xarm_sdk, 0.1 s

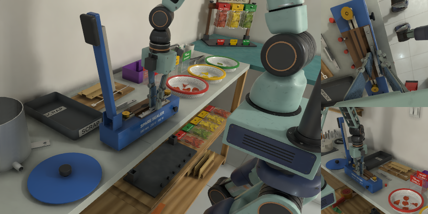R 377 71 879, 0 0 -100, -100 5 0, 15. Base. Camera -65 735 1307, 47 -74 -49, -82 -57 7
arm.set_servo_cartesian([376.8, 70.6, 879.4, -179.8, 0.1, -92.6])
arm.set_gripper_position(91)
base.move(0.0, 0.0, 0.0)

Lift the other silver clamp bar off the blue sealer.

arm.set_servo_cartesian([376.8, 70.8, 877.7, -180.3, 0.0, -92.6])
arm.set_gripper_position(0)
base.move(-0.1, -0.1, 0.0)
